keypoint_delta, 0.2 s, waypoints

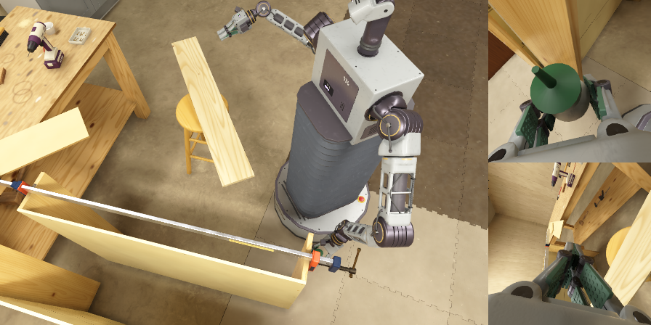R -167 1046 1326, -89 33 -32, 31 94 12, 0. L 271 1626 381, -55 77 -33, -53 -1 85, 58. Camera 2119, -5 87 50, 100 5 0

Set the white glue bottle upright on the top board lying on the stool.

R500500500500499500500499500 L479476539502500512485501516
